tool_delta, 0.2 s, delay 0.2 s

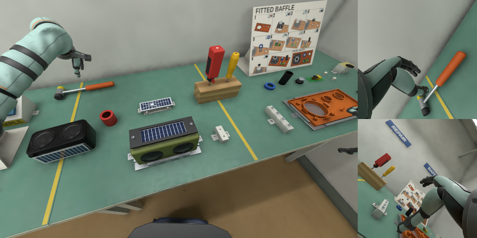R 456 314 196, -23 57 78, -16 -82 55, 81, tips 13 -21 97, 18 100 98, 3 100 99. L -428 322 508, -30 95 -3, 25 5 -97, 39, tips 12 -14 104, 18 -65 105, 4 -65 105. Base. Head 2 37. Camera 435, -1 80 61, 100 1 0

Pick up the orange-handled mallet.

R500500500500500500500t499499500i500500500m500500500 L510489557493495496501t500500500i500501500m500501500 B500500500
